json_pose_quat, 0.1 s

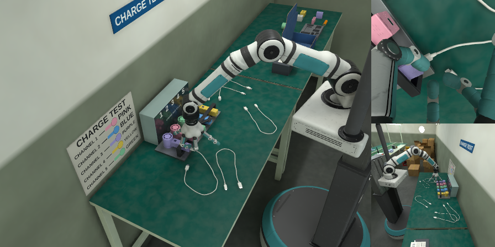R 544 409 79, 0 0 -100, -31 95 0, 25, tips 0 -21 133, 113 -36 129, 13 17 132, -12 16 133, -113 -37 129. Base. Camera -248 1256 1218, 53 -54 -65, -75 -65 -7
{"arm": {"position": [0.544, 0.409, 0.079], "rotation": [0.000, -0.155, 0.988, 0.002], "gripper": 0.025, "thumb": [0.000, -0.021, 0.133], "index": [0.113, -0.036, 0.129], "middle": [0.013, 0.017, 0.132], "ring": [-0.012, 0.016, 0.133], "little": [-0.113, -0.037, 0.129]}, "base": [0.000, 0.000, 0.000]}

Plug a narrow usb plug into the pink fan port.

{"arm": {"position": [0.509, 0.419, 0.088], "rotation": [-0.001, -0.303, 0.953, 0.001], "gripper": 0.026, "index": [0.112, -0.037, 0.129], "ring": [-0.012, 0.017, 0.132]}}
